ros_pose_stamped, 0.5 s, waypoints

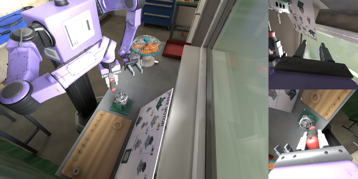R 392 -126 229, 0 0 -100, -61 -79 0, 33. L 445 68 174, 80 -60 -6, 60 80 -1, 46. Base. Camera 721 -513 755, -29 58 -76, 89 46 1
right_pose: {position: {x: 0.3917, y: -0.1262, z: 0.2293}, orientation: {x: 0.946, y: -0.324, z: -0.002, w: 0.002}}
right_gripper: {position: 0.0332}
left_pose: {position: {x: 0.4447, y: 0.0679, z: 0.1741}, orientation: {x: 0.226, y: 0.692, z: -0.218, w: 0.650}}
left_gripper: {position: 0.0462}
base: {forward: 0.0000, left: 0.0000, turn_left: 0.000}

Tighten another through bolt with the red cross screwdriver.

right_pose: {position: {x: 0.3912, y: -0.1287, z: 0.2296}, orientation: {x: 0.948, y: 0.317, z: -0.001, w: 0.002}}
right_gripper: {position: 0.0004}
left_pose: {position: {x: 0.4448, y: 0.0678, z: 0.1744}, orientation: {x: 0.226, y: 0.692, z: -0.218, w: 0.650}}
base: {forward: 0.0001, left: 0.0000, turn_left: 0.000}
